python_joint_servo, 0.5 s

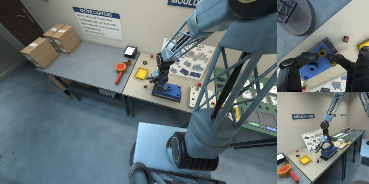R joints -4 19 13 133 -9 30 -16, 493 125 90, -2 -1 -100, 76 65 -2, 23, tips 0 -24 158, 30 120 161, 0 22 160, -30 124 157. Torso joints 504. Base. Camera 8 213 788, 51 7 -86, 14 -99 0
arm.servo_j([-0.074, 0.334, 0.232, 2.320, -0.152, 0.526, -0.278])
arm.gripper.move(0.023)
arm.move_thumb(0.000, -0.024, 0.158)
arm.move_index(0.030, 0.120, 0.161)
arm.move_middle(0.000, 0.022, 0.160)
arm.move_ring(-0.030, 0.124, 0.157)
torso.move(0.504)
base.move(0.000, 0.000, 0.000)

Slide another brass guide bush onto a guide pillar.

arm.servo_j([-0.076, 0.348, 0.228, 2.334, -0.158, 0.482, -0.274])
arm.gripper.move(0.012)
arm.move_thumb(0.000, -0.020, 0.158)
arm.move_index(0.030, 0.125, 0.157)
arm.move_middle(0.000, 0.016, 0.160)
arm.move_ring(-0.030, 0.125, 0.157)
